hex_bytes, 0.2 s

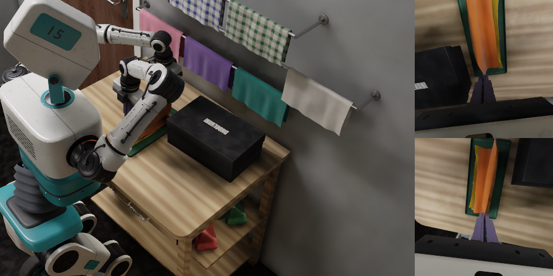R -197 1348 1462, -7 100 6, 74 9 -67, 3. L -54 1350 1623, 13 99 7, -74 5 67, 3. Base. Camera 1480, 5 70 72, 100 -7 0

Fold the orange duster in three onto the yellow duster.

7FD7C27807EE7F9801F587ED81F777800800800FFF800800800
